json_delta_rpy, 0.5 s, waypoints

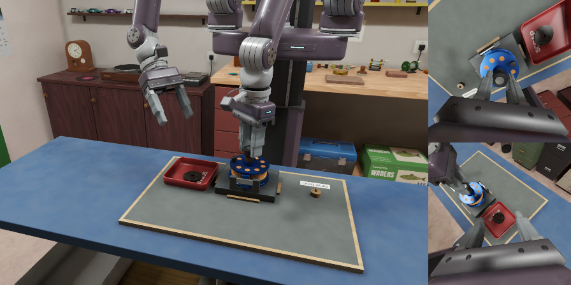R 501 -196 179, 36 52 -77, 81 -58 -1, 66. L 500 -4 116, 0 -1 -100, -65 -76 1, 31. Base. Camera 1166 93 441, -87 -25 -42, -28 96 1

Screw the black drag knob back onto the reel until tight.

{"right": {"position": {"x": 0.1, "y": -0.1, "z": -0.1}}, "left": {"position": {"x": -0.9, "y": -0.3, "z": -1.1}, "rotation": {"roll": 0.2, "pitch": -0.2, "yaw": -61.7}, "grip": 0.24}}
